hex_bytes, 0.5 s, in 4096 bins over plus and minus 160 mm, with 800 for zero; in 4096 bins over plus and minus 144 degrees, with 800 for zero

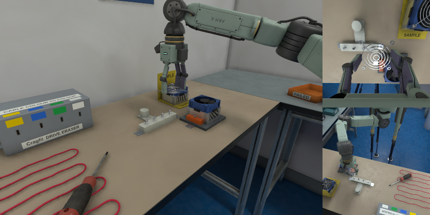R 42 201 654, -1 100 1, 70 0 71, 74. Base. Camera 1128, 0 40 92, 100 -1 0

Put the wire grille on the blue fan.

450B3A8018008008006B4800800800
